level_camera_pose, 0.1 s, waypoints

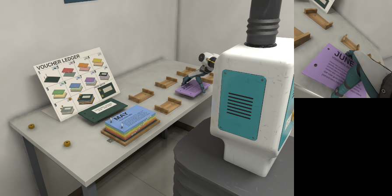R 262 625 1340, -4 100 -1, -77 -3 63, 96, tips 15 -26 116, 21 117 118, 4 116 121, -12 116 117, -28 109 99. Base. Camera 651, -1 45 89, 100 2 0
R566656585496600499423497563096t500500500i500500500m500500500r500500500l500500500 B500500500

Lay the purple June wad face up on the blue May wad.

R565657585495600499423497563096t502537510i499475507m500489501r500495502
